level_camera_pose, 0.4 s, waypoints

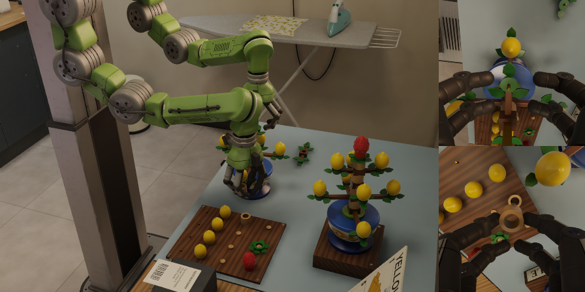R 30 768 1024, 0 100 0, 81 0 59, 23, tips 19 -19 146, 18 19 146, -18 10 143, -18 -10 143. L 80 712 1266, -1 100 -3, 95 0 -30, 40, tips 19 29 130, 18 -27 130, -18 -27 130, -18 27 130. Base. Camera 899, -3 52 85, 100 5 0
R507692506500600500581500559023t500500500i500500500m500500500r500500500 L520678567499600497595500470040t500500500i500500500m500500500r500500500 B500500500

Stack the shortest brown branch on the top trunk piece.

R512672521500600500581500559009t500507498i500489497 L540684583504599515595501468038t500498500
